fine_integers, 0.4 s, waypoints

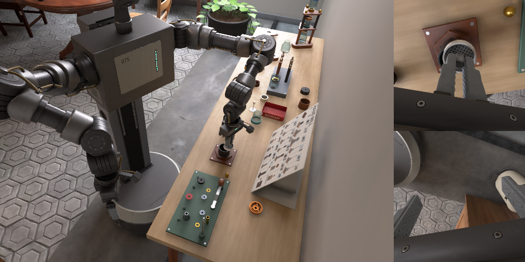R 458 -357 960, 0 0 -100, 83 -56 0, 110. L 471 206 836, 0 0 -100, 1 -100 0, 11. Base. Camera 973 -516 1764, -50 51 -70, 69 72 3
45824,-35654,96044,27733,14735,35,11000,47138,20650,83579,-31389,-158,-52,1102,0,0,0

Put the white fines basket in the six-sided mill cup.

45886,-35592,96049,27833,14536,58,11000,44586,21185,81846,-31378,-171,62,880,15,0,0
